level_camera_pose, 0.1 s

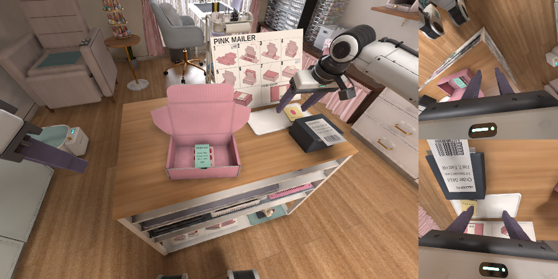R 299 373 488, -4 93 36, -100 0 -10, 84. L -273 271 181, 7 95 30, -98 0 21, 40. Base. Head -3 48. Camera 1181, 0 74 67, 100 0 0
R575593372496593536400500490084 L432568295507595530402500521040 B500500500 E500500

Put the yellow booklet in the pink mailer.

R583593382497593537400500490084
